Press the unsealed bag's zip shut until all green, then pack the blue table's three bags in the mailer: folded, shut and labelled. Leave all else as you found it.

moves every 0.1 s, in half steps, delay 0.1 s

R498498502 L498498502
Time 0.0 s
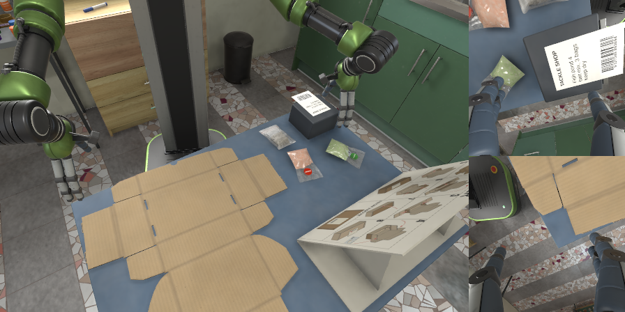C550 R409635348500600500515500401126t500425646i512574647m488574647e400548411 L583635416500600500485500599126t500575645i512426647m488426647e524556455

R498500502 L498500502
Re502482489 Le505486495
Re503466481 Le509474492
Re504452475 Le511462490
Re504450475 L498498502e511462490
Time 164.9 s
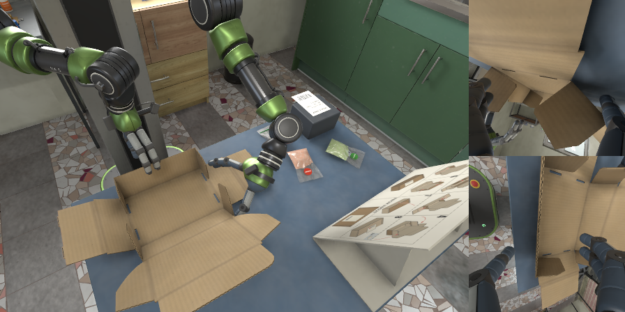C550 R446634357525590464564456437102t500440645i512559646m488559647e363574397 L496652345420559486529517406126t500589636i512412638m488412638e490564421

R527482465471390531500
R522486474475390534500
R516490485478390540500
R513494492481390544500
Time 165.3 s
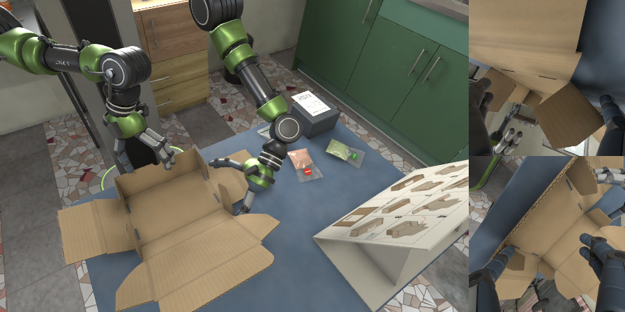C550 R452631350533588468593463496102t500440645i512559646m488559647e367574395 L496652344420559486529517406126t500589636i512412638m488412638e490564421

R512498498483392547500
R511498502485392547500
R509498507489390544500
R508498509492388540500
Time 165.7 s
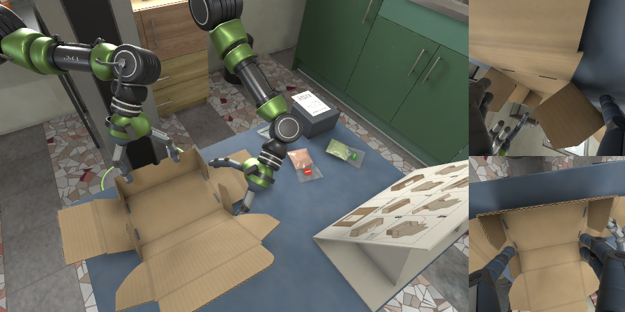C550 R454630349527594478582489557102t500440645i512559646m488559647e370574394 L496652345420559486529517406126t500589636i512412638m488412638e490564421

R506500513498386535500
R507500515503386530500
R507500517507386529500
R509500517508386527500
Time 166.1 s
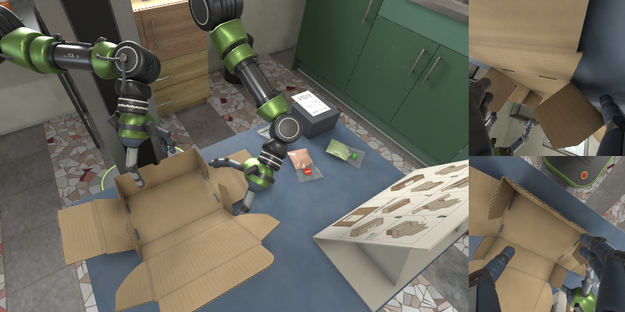C550 R456630351516598491530504595102t500440645i512559646m488559647e368574395 L496652345420559486529517406126t500589636i512412638m488412638e490564421

R507504515510390527500
R506512513508400523500
R506530509507430517500
R503552506504458510500
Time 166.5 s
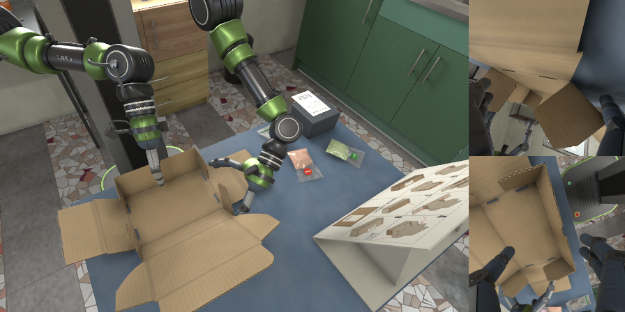C550 R457631354502600503467498594102t500440645i512559646m488559647e367574395 L496652345420559486529517406126t500589636i512412638m488412638e490564421

R500570502
R498576500500494500500
R500576498
R500570498
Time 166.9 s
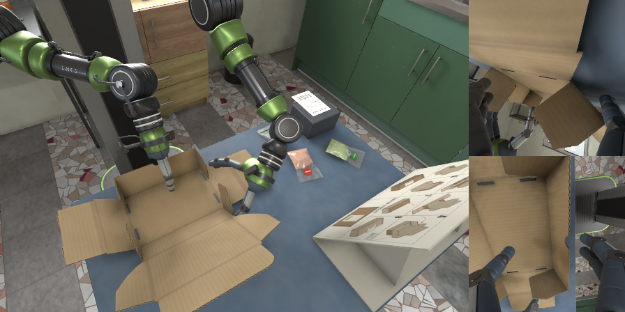C550 R457641354497600504450495587102t500440645i512559646m488559647e369574395 L496652345420559486529517406126t500589636i512412638m488412638e490564421

R501562494
R503552493t500505500i500495500m500496500
R503544493t500513500i500487500m500488500
R502538498t500513500m500488500
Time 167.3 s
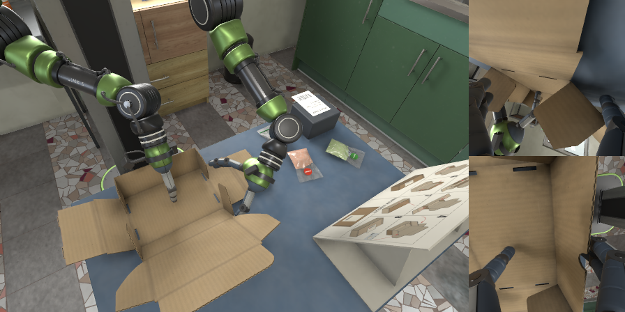C550 R458653353497600504450495587101t500441645i512558646m488559647e372574394 L496652345420559486529517406126t500589636i512412638m488412638e490564421

R499526496502500500500t500511500i500489500m500488500
R498522498505500503500t500506501i500497501m500497501
R498520498509500507500
R499518496
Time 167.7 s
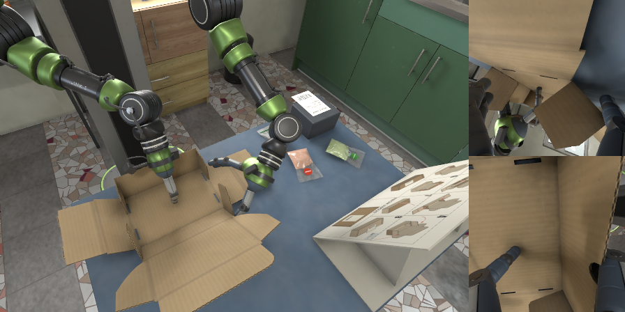C550 R459655352499600503451497587079t500450644i512546646m488548646e373574393 L496652345420559486529517406126t500589636i512412638m488412638e490564421

R499518496511498508500m500499500
R499518496513498508500t500506501i500495500m500494500
R497518496513498508500
R498518498513500508500t500505500i500494499m500493499
